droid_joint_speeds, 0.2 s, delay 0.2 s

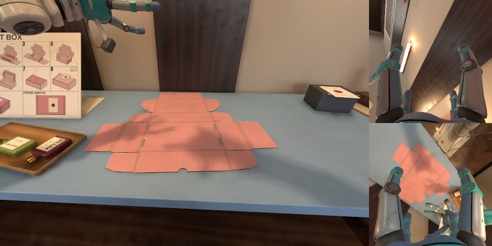R joints 107 15 -51 52 89 -115 -28, 484 9 1253, 0 0 -100, 0 100 0, 126, tips 0 -73 123, 72 0 123, 0 72 123, -72 0 123. L joints 51 51 -47 96 6 3 46, 613 120 1183, 63 -76 14, 33 11 -94, 126, tips 0 73 123, 73 0 123, 0 -73 123, -73 0 123. Torso joints 511. Base. Head 2 31. Camera 166 3 1127, 85 2 -52, 3 -100 0

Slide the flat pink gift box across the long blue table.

[0.00, 0.00, 0.00, 0.01, 0.00, 0.00, 0.01, 0.00, 0.000, 0.000, 0.000, 0.000, 0.000, 0.000, 0.000, 0.000, 0.000, 0.000, 0.000, 0.000, -0.08, -0.42, 0.16, 0.11, 0.04, -1.15, 1.28, 0.00, 0.000, 0.000, 0.000, 0.000, 0.000, 0.000, 0.000, 0.000, 0.000, 0.000, 0.000, 0.000, 0.000, 0.000, 0.000, 0.00, 0.00, 0.00]
